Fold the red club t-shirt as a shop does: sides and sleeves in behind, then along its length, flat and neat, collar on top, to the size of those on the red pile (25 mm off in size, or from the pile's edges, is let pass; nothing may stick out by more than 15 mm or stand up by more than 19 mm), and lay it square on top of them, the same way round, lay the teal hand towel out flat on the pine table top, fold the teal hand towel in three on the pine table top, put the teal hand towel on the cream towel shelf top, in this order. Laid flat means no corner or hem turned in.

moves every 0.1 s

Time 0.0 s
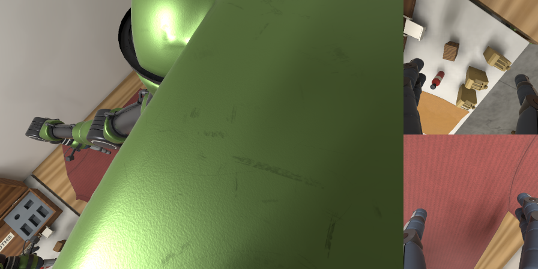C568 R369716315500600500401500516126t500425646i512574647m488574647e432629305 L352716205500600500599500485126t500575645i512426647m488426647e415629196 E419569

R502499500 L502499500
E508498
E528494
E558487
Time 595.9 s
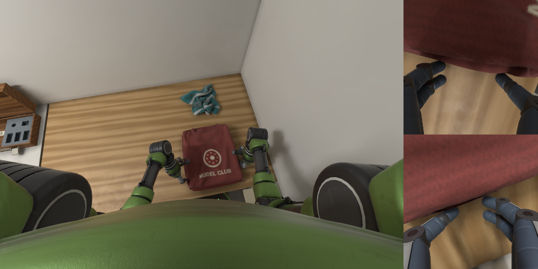C568 R554747317490599514505486599034t500474645i512524647m488525647e555656247 L474748298524597505532497405072t500545645i512456647m488456647e442655236 E500568

R494499498 L506499501
R494499498 L506499500
L505499499
R497499499 L504499500
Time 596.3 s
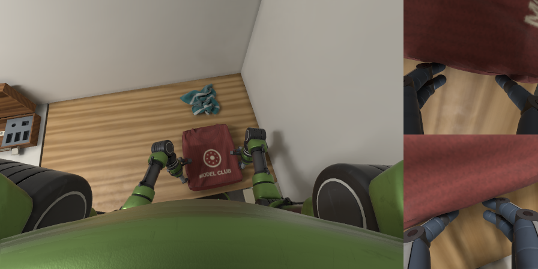C568 R552747317490599514505486599034t500474645i512524647m488525647e555656247 L476748298524597505532497405072t500545645i512456647m488456647e442655237 E500568

R498500499
hold
hold
hold
R498499499t500499500 L502499499
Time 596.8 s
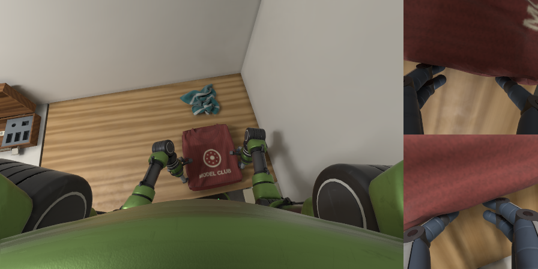C568 R551747317490599514505486599033t500474645i512524647m488525647e555656247 L477748298524597505532497405072t500545645i512456647m488456647e442655237 E500568

R497499499 L503498500
L505498500
R496499499 L505498500
hold
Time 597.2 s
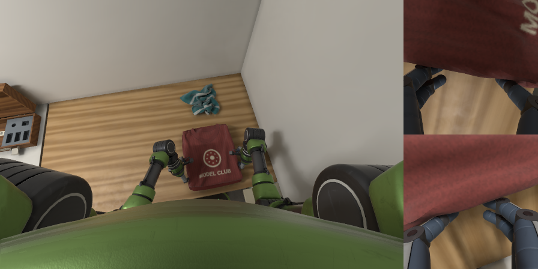C568 R551747317491599514505486599034t500474645i512524647m488525647e555656247 L478747299523597505532497405073t500545645i512455647m488456647e442655237 E500568

R497499499 L503499500i500501500
hold
R498499499
R500499499 L499501499
R503499499 L497501498
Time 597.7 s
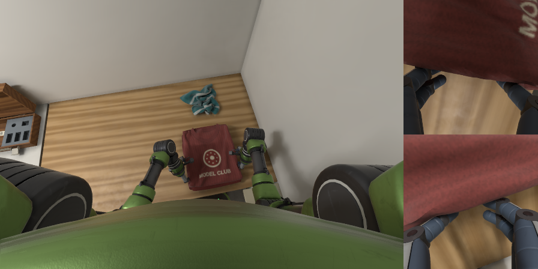C568 R551747317491599514505486599034t500474645i512524647m488525647e555656246 L478747299523597505532497405072t500545645i512455646m488456647e442655237 E500568

R506499500 L493501497
R510499501 L490500497i500501500
R511499502 L488499497
R511499501 L487499497
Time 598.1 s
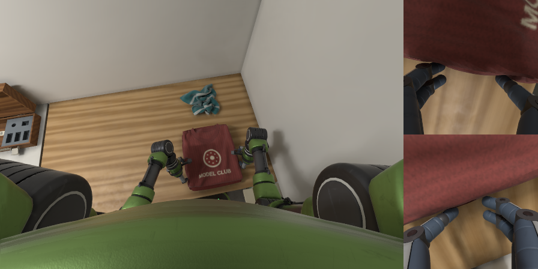C568 R554747317490599514505486599034t500474645i512524647m488525647e555656247 L475747298524597505532497405072t500545645i512456646m488456647e442655236 E500568

R508498501 L488499497
R505497500 L490498498
R502495501502499501500 L491495499502500499500
R501492502503498501500 L491491501503500498500
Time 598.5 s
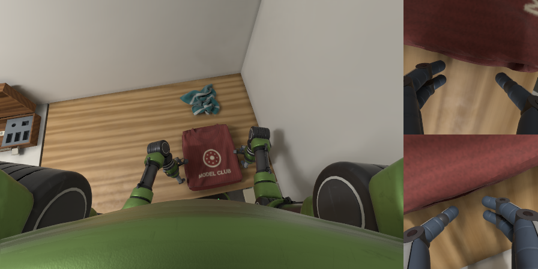C568 R556746318490598515505486599034t500474645i512524647m488525647e555656247 L471746298524597505532497405072t500545645i512456646m488456647e443655234 E500568

R500488503505497502500 L491487502505501498500
R500484505506497503500 L492484503507501497500
R500481505507496504500 L492480504508501497500
R500478506508496504500 L492478506510500496500
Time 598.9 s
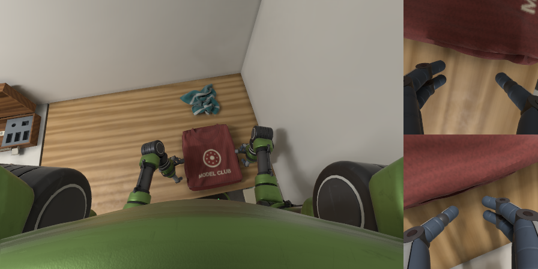C568 R556741320486597521502480598034t500474645i512524647m488525647e554656244 L469741299528595512531503405072t500545645i512456646m488456647e444654229 E500568

R499476507510495504500 L492475507510500495500
R499476508510495504500 L493475507511500495500
R499483505507497503500 L496482505
L498491502504500499500
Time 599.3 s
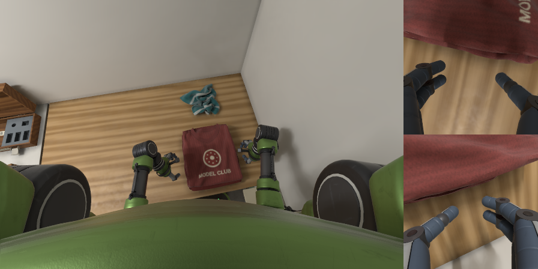C568 R555733323480593530498469595034t500474645i512524647m488525647e553656240 L466733302533592523531512406072t500545645i512456646m488456647e446653224 E500568

hold
hold
hold
hold
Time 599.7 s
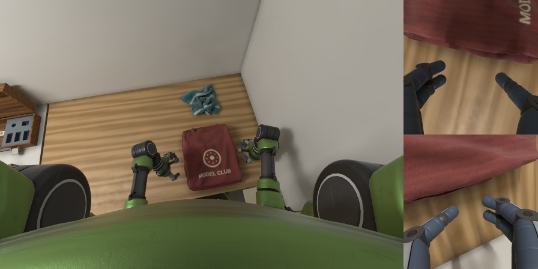C568 R555732323479593531498468595034t500474645i512524647m488525647e553656239 L466732302533591524531513406072t500545645i512456646m488456647e446653223 E500568

R500498498500496500500t500496500i500505500m500504500 L500499499501504500500t500496500i500504500m500504500
R500497497501492499500t500491500i500510500m500509500 L501498498503508501500t500495500i500505500m500505500
R500495496501487498500 L501496497505513502500t500495500i500505500
R499495494501483498500 L502496496506517502500t500495500i500505500m500505500
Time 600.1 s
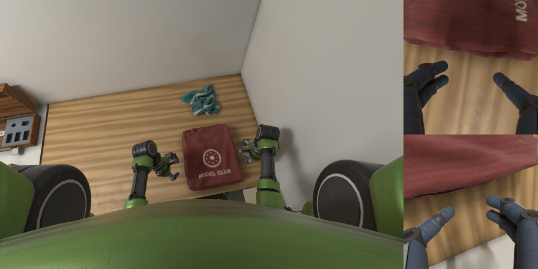C568 R555732322478593530490468594048t500467645i512532647m488532647e553656239 L466732302534591524523516404064t500541645i512460646m488460647e445652223 E500568

R499494494500481498500 L502496496506520502500t500495500i500505500m500505500
R499495493501480498500 L502496496506521502500t500497500i500502500m500502500
R499496494501479498500 L502497496507521503500t500487498i500510499m500510499
R499497493501479499500 L502497496508520502500t500495499i500504499m500504499
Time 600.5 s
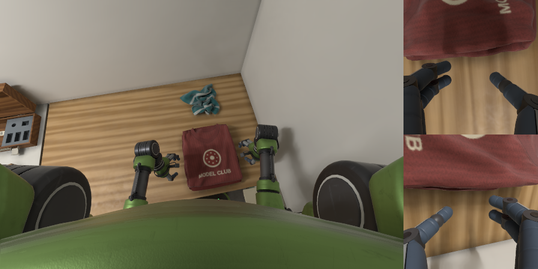C568 R555730320474593524467467589052t500465645i512534647m488534647e554656238 L467730301537590522499524403052t500535645i512465646m488465647e444652222 E500568

R499497494501479499500 L503498496508520502500t500501500i500501500m500501500
R499498493501479500500 L503498495507520502500i500497501m500497500
R500498494502478500500 L503499495507521502500
R500499494502478501500 L503500495508521501500
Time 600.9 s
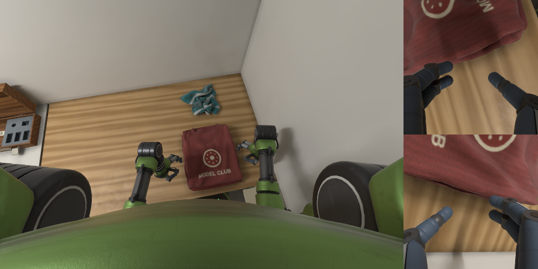C568 R554729318468593518445466576052t500465645i512534647m488534647e554655237 L468730299540589521474533409052t500535645i512466647m488466646e442652221 E500568

R500499493502478501500 L503500496508520501500
R499500493502479501500 L503500496508519501500
R499501493503479502500 L503500496508519501500
R500502493503479503500 L504501495508519500500
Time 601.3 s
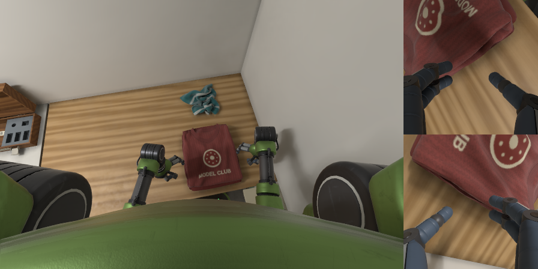C568 R554729316463592511427463558052t500465645i512534647m488534647e554655235 L469730298544588519453541422052t500535645i512466647m488466646e440651219 E500568

R500503493503479503500 L504502495508519500500
R501503494503479504500 L504503495508519500500
R500505494503479504500 L504504496508519499500
R501506493503479505500 L504505496508518499500
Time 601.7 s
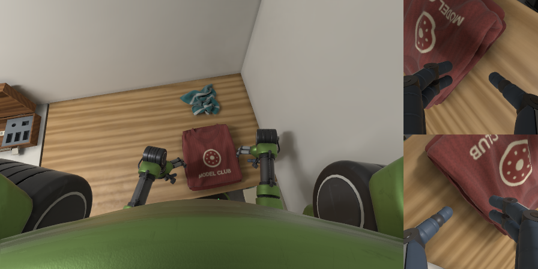C568 R554730313456590504417458536052t500465645i512534647m488534647e553655234 L471731297549586516437548439052t500535645i512466647m488466646e438650217 E500568

R500507493504479505500 L504506495508518499500
R500507493504479506500 L504507495508517499500
R500508494504480506500 L504508495508517499500
R500510494505480506500 L505509496508517499500
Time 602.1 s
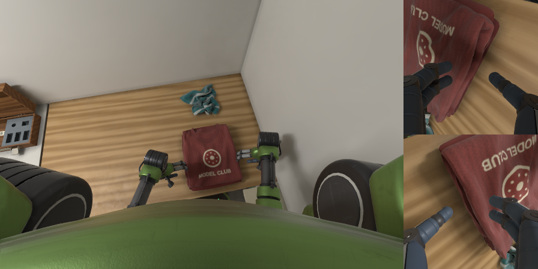C568 R554733311450586495414451512052t500465645i512534647m488534647e552655233 L473733295553584513426553459052t500535645i512466647m488466646e436650216 E500568

R499513495505482506500 L506511497508516499500
R498515495506483506500 L508514498508514499500
R497516497505488505500 L508515499506511500500
R496515497504492503500 L508515500505508500500
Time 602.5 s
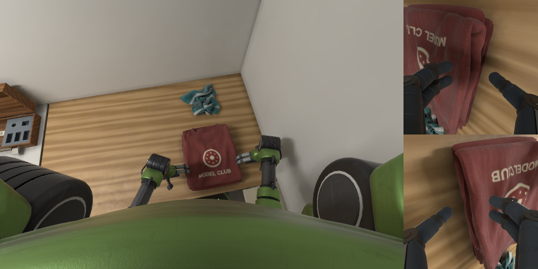C568 R553738309445583490417444491052t500465645i512534647m488534647e551655234 L475738294556582511421557478052t500535645i512466647m488466646e434649216 E500568

R496515498502495502500 L508514501
R496514499502497501500 L508514501502503500500
R495514499502498501500 L507514501502502500500
R495513499 L507514501
